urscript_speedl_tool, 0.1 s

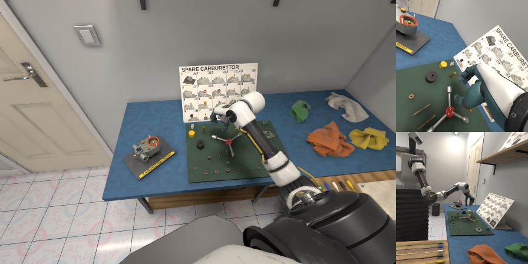R 99 554 512, -2 100 3, -62 -4 78, 38, tips 15 21 124, 24 75 125, 6 74 125, -10 40 65, -22 39 59. Base. Head -26 49. Camera 694, 0 76 65, 100 0 0

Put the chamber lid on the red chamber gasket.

speedl(in_tool([-0.245, -0.084, 0.008, 0.00, -0.04, 1.35]), a=5)
rq_move(165)
set_thumb([0.000, 0.046, -0.001])
set_index([0.000, -0.030, -0.009])
set_middle([0.001, -0.025, 0.003])
set_ring([0.000, 0.000, -0.023])
set_little([0.001, 0.000, -0.013])
set_base([0.000, 0.000, 0.00])
set_head([0.00, 0.00])
